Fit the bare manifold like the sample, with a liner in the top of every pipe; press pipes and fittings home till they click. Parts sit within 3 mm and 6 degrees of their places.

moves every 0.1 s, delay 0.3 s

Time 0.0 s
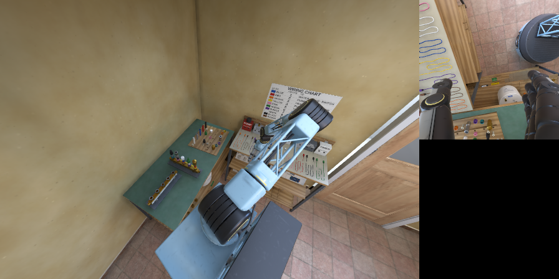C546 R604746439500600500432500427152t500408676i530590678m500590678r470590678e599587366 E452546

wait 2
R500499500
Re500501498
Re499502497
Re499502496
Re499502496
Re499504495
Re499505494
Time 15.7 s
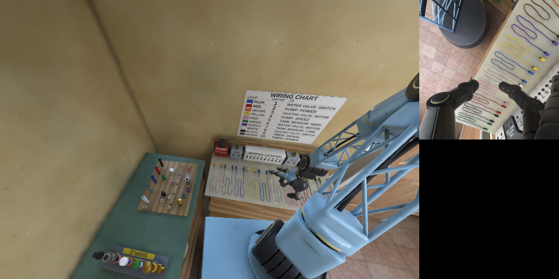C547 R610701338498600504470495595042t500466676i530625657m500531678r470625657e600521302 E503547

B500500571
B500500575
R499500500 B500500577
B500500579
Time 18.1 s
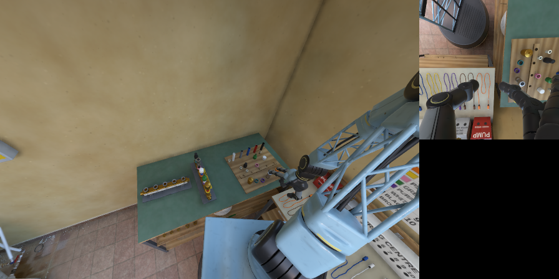C547 R611701338499600504470496595042t500466676i530625657m500531678r470625657e600521302 E503547

R499491520
R499497535
R499508547
R499515555
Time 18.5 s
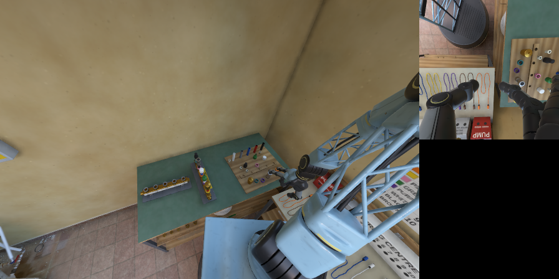C547 R610701339499600504470495595042t500466676i530625657m500531678r470625657e599521302 E503547

R499516555
R498516554
R498516553
R498517555
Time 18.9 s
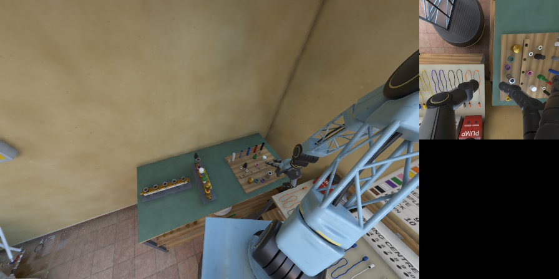C547 R610703357498600504470496595042t500466676i530625657m500531678r470625657e600526312 E503547

R498517555
R498516554501499500500
R498516554
R499516554
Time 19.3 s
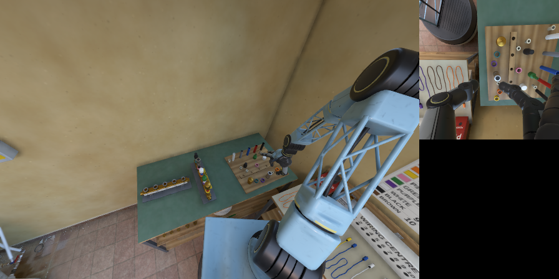C547 R610710381498600503470496595042t500466676i530625657m500531678r470625657e601536327 E503547

R499517554
R498517554
R498516554
R498516554
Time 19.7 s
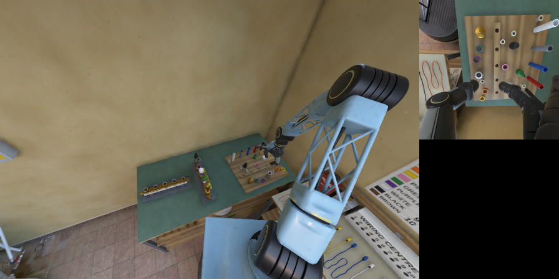C547 R609717404498600503469496595042t500466676i530625657m500531678r470625657e601549341 E503547

R498517554
R499517554
R499516554
R499515551
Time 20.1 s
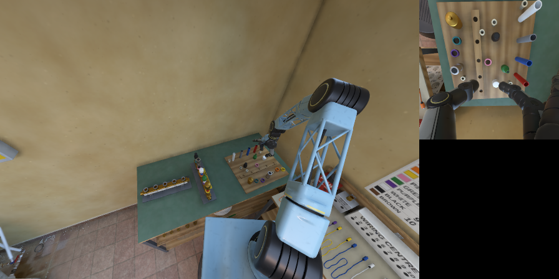C547 R608724427498600503469497595042t500466676i530625657m500531678r470625657e600564354 E503547

R498514545
R499511534
R500507523
R501503511
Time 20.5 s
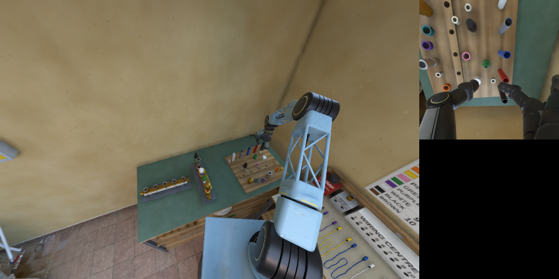C547 R608732450498600503469497595042t500466676i530625657m500531678r470625657e598582364 E503547

hold
R500499500
hold
hold
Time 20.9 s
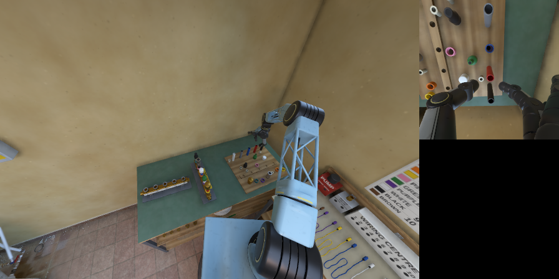C547 R608735461498600503469496595042t500466676i530625657m500531678r470625657e596592369 E503547

hold
R500509502t500504500m500497500
R499519503t500505500m500496500
R499526502
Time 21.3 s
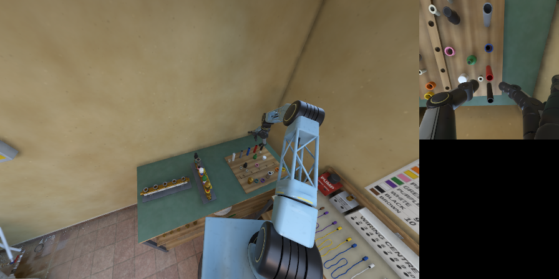C547 R608735461499600504469496595042t500466676i530625657m500531678r470625657e596592369 E503547

R500524501t500508498i500498502m500489497r500498502
R500520500t500501500i500500501m500500501r500500501
R500516500t500506498i500499501m500492498r500499501
R499509500t500498501i500500499m500504502r500500499
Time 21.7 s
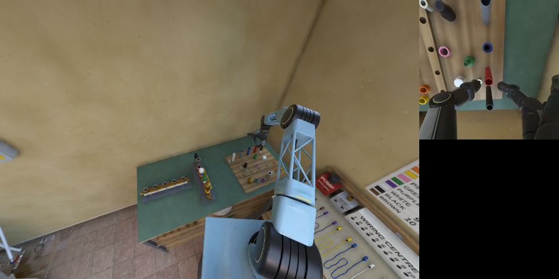C547 R608743462498600504469496595034t500470676i530625657m500527678r470625657e596598371 E503547

R499503500
R500499500i500504497r500504497
Ri500503497r500503497
Ri500505496r500505496
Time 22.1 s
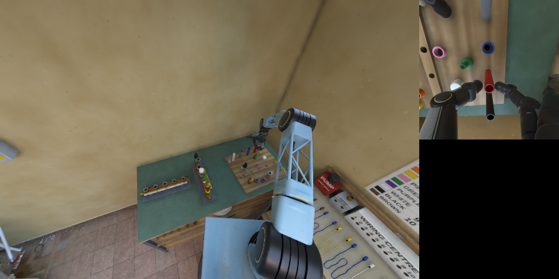C547 R607749462498600504469496595027t500473675i530621660m500523677r470621660e596603372 E503547

Ri500502498r500502498
Ri500501499r500501499
hold
Rt500502500m500498500
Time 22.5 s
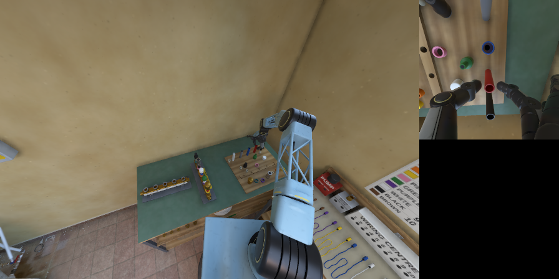C547 R607749462499600504469496595032t500471676i530624657m500526678r470624657e596603372 E503547

R500501500t500505500m500494500
R500502499
Rt500505500m500494500
Rt500505500m500494500
Rt500505500m500494500
Rt500503499m500494498
Rt500510496i500495505m500483493r500495505
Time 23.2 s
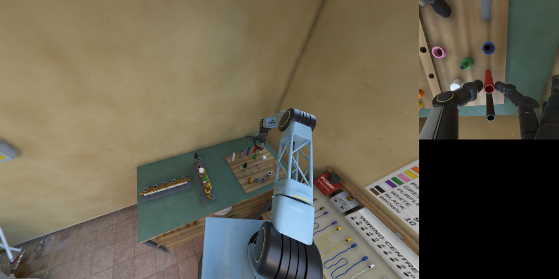C547 R607749461499600504469496595022t500476676i530624657m500521678r470624657e596603372 E503547

Rt500518492i500493506m500472486r500493506
Rt500520491i500493506m500469484r500493506
Rt500521491i500490508r500490508
Ri500493505m500469485r500493505
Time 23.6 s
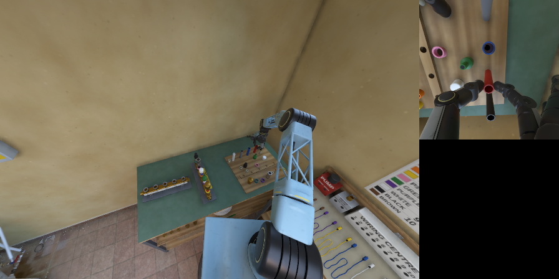C547 R607749462499600504469496595017t500478676i530624657m500518678r470624657e596603372 E503547

Rt500520492i500495503r500495503
R499498500
R499488500e502491497
R499474500e504481494
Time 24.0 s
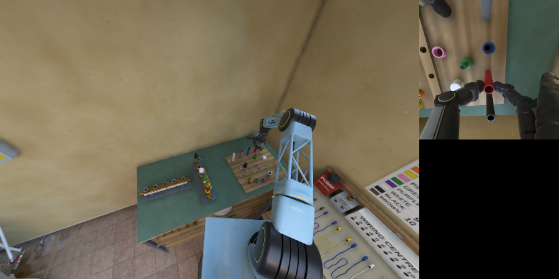C547 R607749462499600504469496595015t500479675i530611668m500518678r470611668e596603372 E503547

R495457498i500504497r500504497e499465491
R488446493
R476443489
R465447484
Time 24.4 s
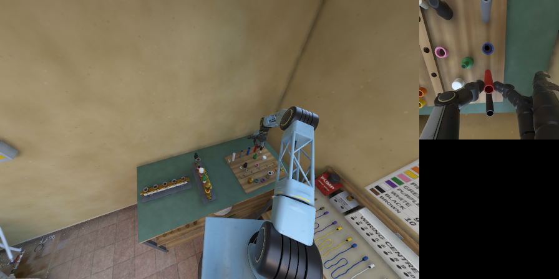C547 R607744462499600504469495595015t500479675i530603673m500518678r470603673e596599371 E503547

R456455480
R451461477
R447467475
R444471475
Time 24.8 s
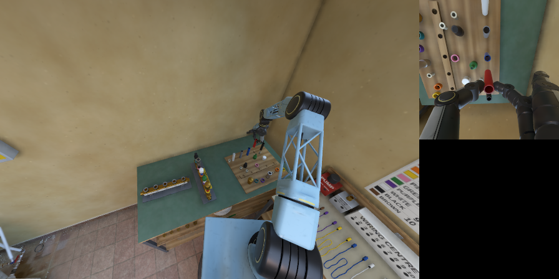C547 R598721457499600505469495595015t500479675i530601674m500518678r470601674e591577365 E503547

R442476475
R442479474
R441481473
R440483473
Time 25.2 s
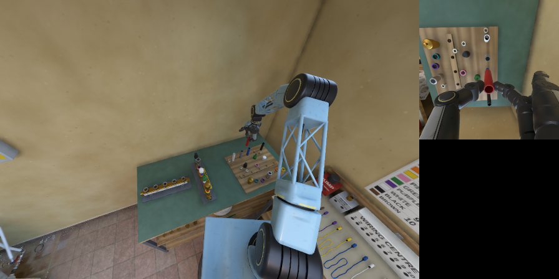C547 R576707448499600505469495595015t500479675i530601674m500518678r470601674e579558359 E503547

R439485473
R439487473e471482487
R440488473e471485487
R441490473
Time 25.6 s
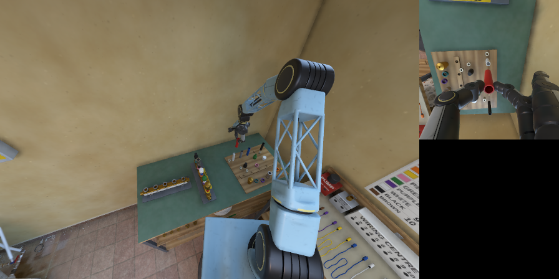C547 R550698436499600505469495595015t500479675i530601674m500518678r470601674e564546352 E503547

R439491473
R439492472
R439492472
R440493473
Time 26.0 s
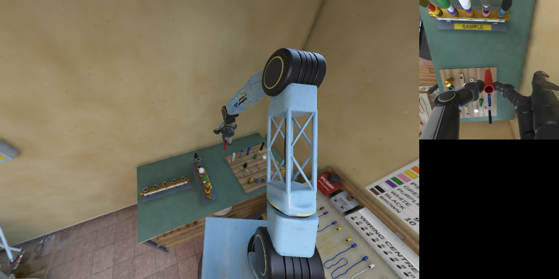C547 R524693425499600505469495595015t500479675i530601674m500518678r470601674e550538346 E503547

R439493473
R439494473
R439495472
R439496472499499501500
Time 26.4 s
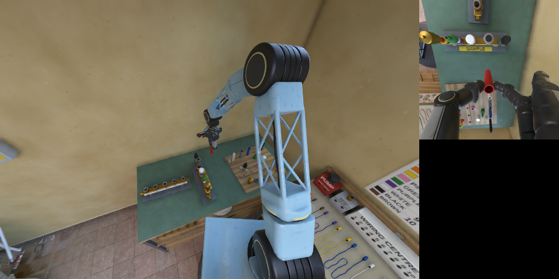C547 R498689413499600505469495595015t500479675i530601674m500518678r470601674e535534341 E503547

R439497473
R439498473
R439499472
R439500472
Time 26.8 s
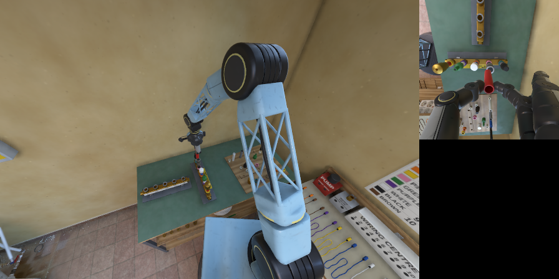C547 R472687402499600504469496595015t500479675i530601674m500518678r470601674e521533336 E503547

R440502473
R440503473
R439505472e465513492
R439507472e465516493
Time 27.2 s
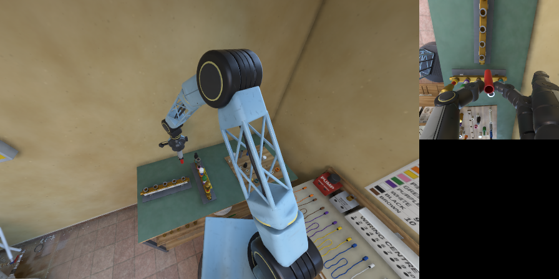C547 R446687390499600504468496595015t500479675i530601674m500518678r470601674e507535331 E503547

R440511473e463519492
R441514474e462522492
R442519474e461526492
R444524474e461530492
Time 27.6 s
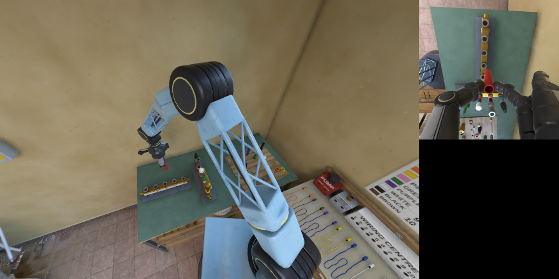C547 R420689378499600504468496595015t500479675i530601674m500518678r470601674e491541328 E503547

R449533476e461535494
R456539480e463538495
R468543486e470537498
R480541491e478532501
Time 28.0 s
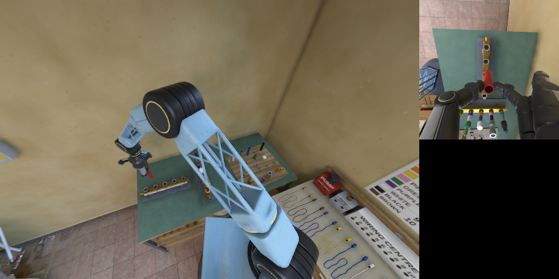C547 R394697367499600504468496595015t500479675i530601674m500518678r470601674e474553324 E503547

R492532496
R498522499
R500511501
hold
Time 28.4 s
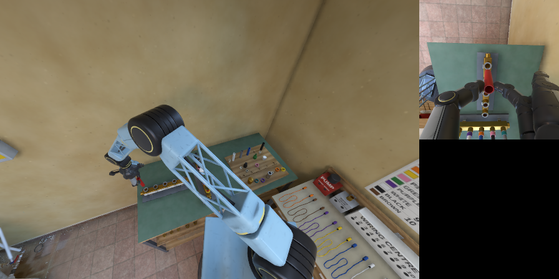C547 R380715360500600503468497595015t500479675i530601674m500518678r470601674e461568324 E503547

hold
hold
hold
hold
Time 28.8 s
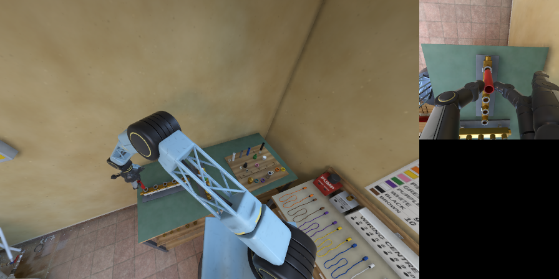C547 R379721360499600504468496595015t500479675i530601674m500518678r470601674e458573324 E503547

R503505502
R504510502
R503513501
R501512500
R500512499
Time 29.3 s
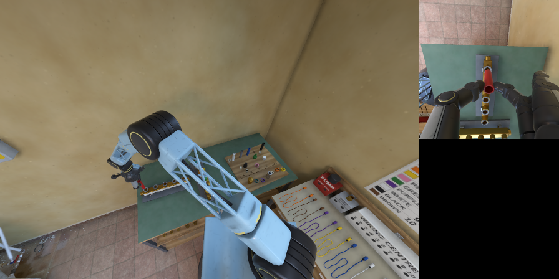C547 R379722361498600504468496595015t500479675i530601674m500518678r470601674e458573325 E503547

R500511499
R500510500
R500509500
R501511499
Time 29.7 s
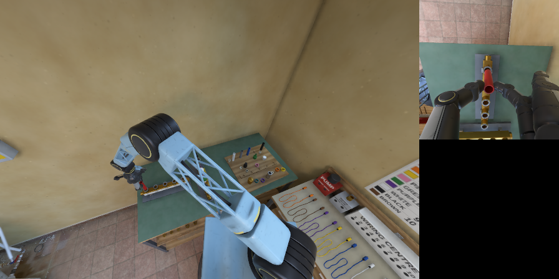C547 R380727361499600504468496595015t500479675i530601674m500518678r470601674e457576325 E503547

R501512499
R500512500
R500511500
R500510500
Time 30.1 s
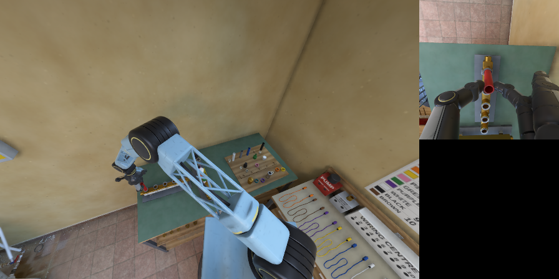C547 R380732361498600504468496595015t500479675i530601674m500518678r470601674e456579326 E503547

R501510500
R501511500
hold
hold
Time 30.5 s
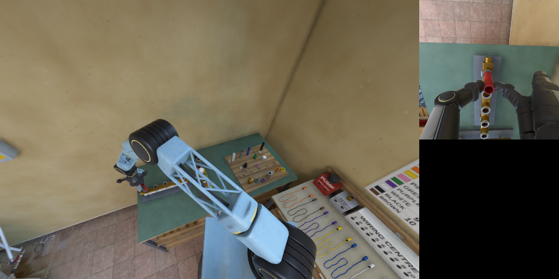C547 R379736361498600504468496595015t500480675i530601674m500518678r470601674e454582326 E503547

R502507500t500515494i500505497m500476490r500505497
R502506500t500505498i500502499m500491497r500502499
R501505500t500499500i500501500m500499500r500501500
R501503500i500499500m500501500r500499500
R501501500t500499500
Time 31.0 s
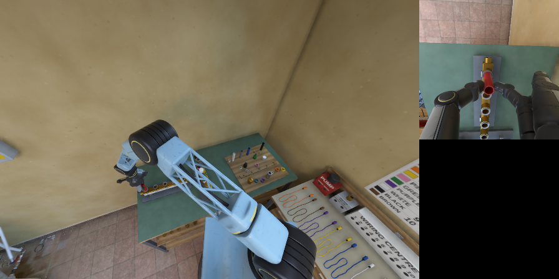C547 R379736361498600504468495595015t500479675i530602674m500517677r470602674e454583326 E503547

R502497500i500498501r500498501
R507488503t500497500i500502500m500503500r500502500
R514480506t500493500i500509495m500508500r500509495
R528478513t500487500i500514491m500512500r500514491
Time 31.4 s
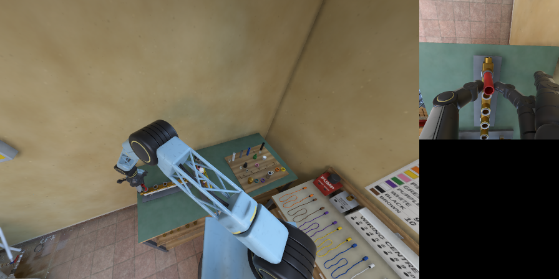C547 R380737361498600504468496595019t500477675i530601674m500519678r470601674e454583326 E503547

R542482519t500490500i500517487r500517487
R549486522t500495500i500513490r500513490
R550489522i500507494r500507494
R550490522i500505496r500505496
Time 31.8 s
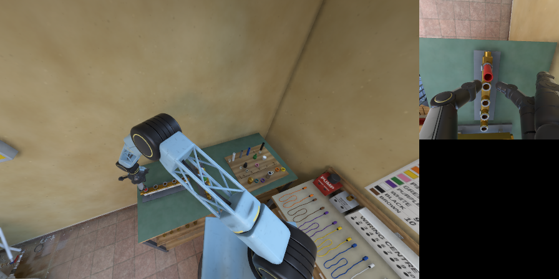C547 R386730364498600504468495595032t500471675i530608670m500526678r470608670e459575328 E503547

R550490523i500505496r500505496e531482517
R550490523e532482516
R551490523i500505496r500505496e532484515
R550490523500500499500i500504496r500504496e532485514
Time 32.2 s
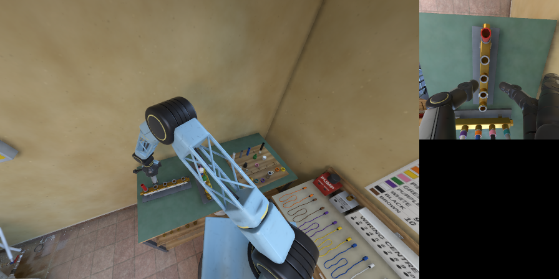C547 R407725373498600504468495595043t500466675i530616664m500532678r470616664e472565334 E503547

R550490523e533486514
R550490522i500504496r500504496
R550490523
R550490522
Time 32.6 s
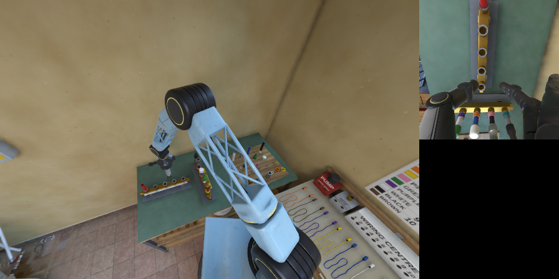C547 R428720383498600504468495595043t500466675i530622660m500532678r470622660e486557340 E503547

R550490522
R550490523
R550491523i500505496r500505496
R550491523
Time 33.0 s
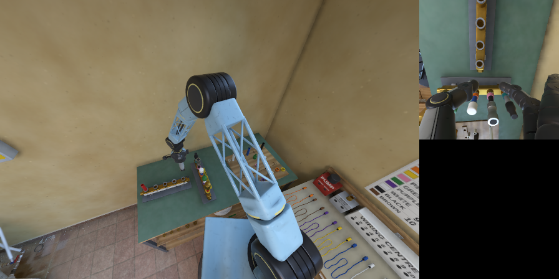C547 R450716392498600504468495595043t500466675i530621660m500532678r470621660e500551345 E503547

R550491522i500503497r500503497
R550492522
R550492523
R550494523
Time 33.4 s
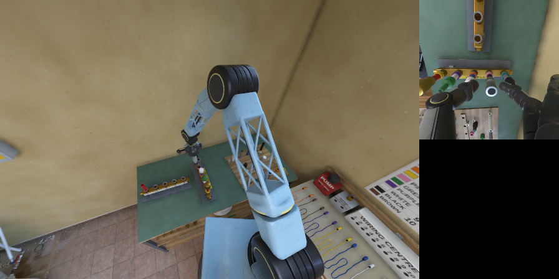C547 R471712402498600504468496595043t500466675i530624657m500532678r470624657e516547348 E503547

R550495523
R551497522e536502507
R551499523e536504507
R551501523e534506508
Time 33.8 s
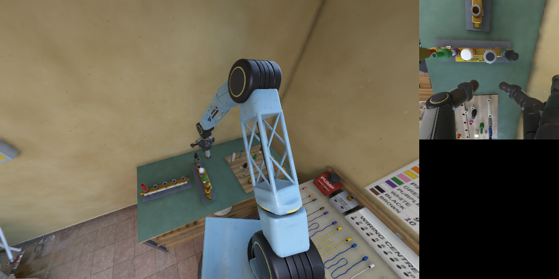C547 R493709411498600504468496595043t500466675i530625657m500532678r470625656e531545351 E503547

R550503523e533507508
R550506522e532510509
R550510522e530514510
R549516522e529518511
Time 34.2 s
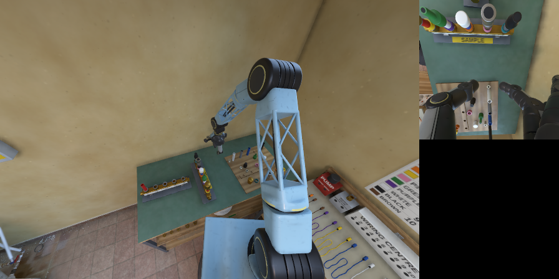C547 R514708421498600504468496595043t500466675i530625656m500532678r470625656e546547354 E503547

R546522521e527522513
R541530519e523527516
R535537516e519531518
R525541511e513533518
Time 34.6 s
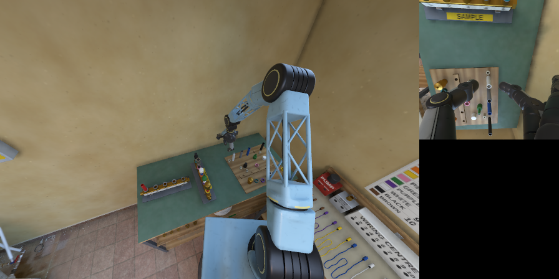C547 R535713431498600503468496595043t500466675i530625656m500532678r470625656e560553359 E503547

R515541507e506531516
R507533504e501524512
R502523501e499516508
R500511500e498507504
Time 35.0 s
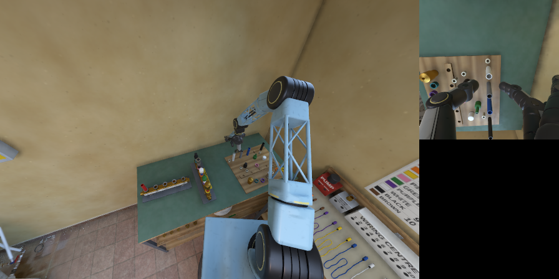C547 R550728437498600503468497595043t500466675i530625656m500532678r470625656e569566366 E503547

Re498501501
hold
hold
hold
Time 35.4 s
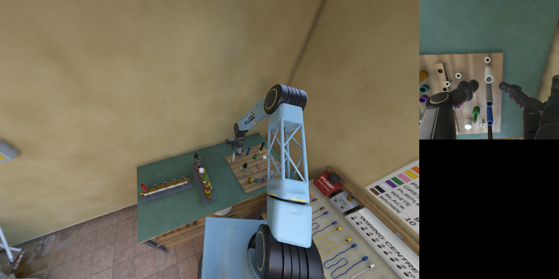C547 R552738438498600503468496595043t500466675i530625656m500532678r470625656e570574370 E503547

R500512500t500503500m500498500
R500524501t500504500m500496500
R500528501
R499522501t500504500m500496500
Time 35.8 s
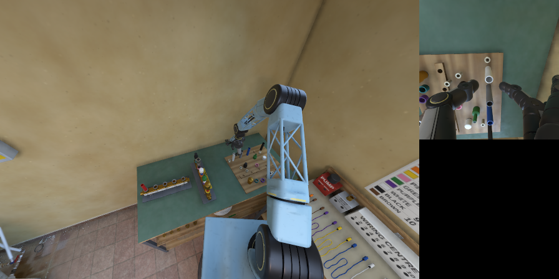C547 R552739438498600504468496595043t500466675i530625656m500532678r470625656e569574370 E503547

R499512499t500504500m500496500
Rt500504500
Rt500504501m500496501
Rt500504501m500496501
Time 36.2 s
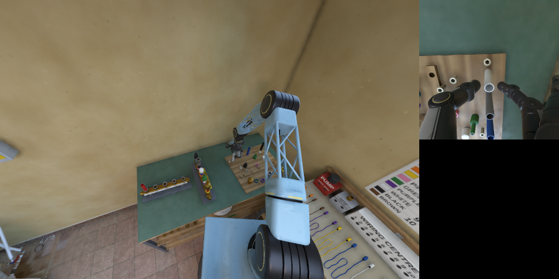C547 R552749438498600503468496595034t500470675i530625656m500527678r470625656e568582374 E503547

Rt500504500m500496500
Rt500505500m500494500
Rt500506500m500494500
Rm500495500
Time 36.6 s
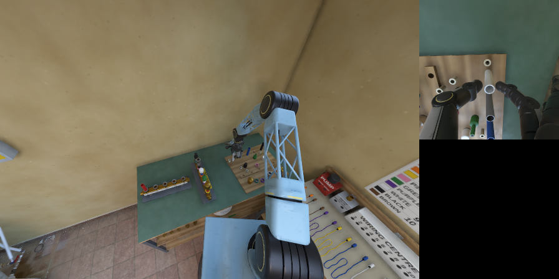C547 R552749438498600504468496595025t500475676i530625656m500523678r470625656e568583374 E503547

Rt500504499i500499501m500494498r500499501
Rt500510495i500494505m500482492r500494505
Rt500518492i500493506m500471486r500493506
Rt500520491i500493506m500469484r500493506
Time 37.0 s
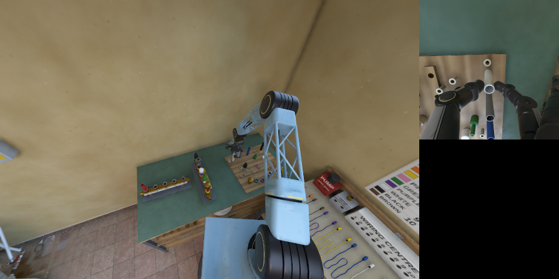C547 R552749438498600504468496595018t500478677i530625656m500520679r470625656e568583374 E503547

R500498500t500520491i500492506m500469485r500492506
R500488500i500492506r500492506
R500476500i500492506r500492506
R497461498i500492505r500492505
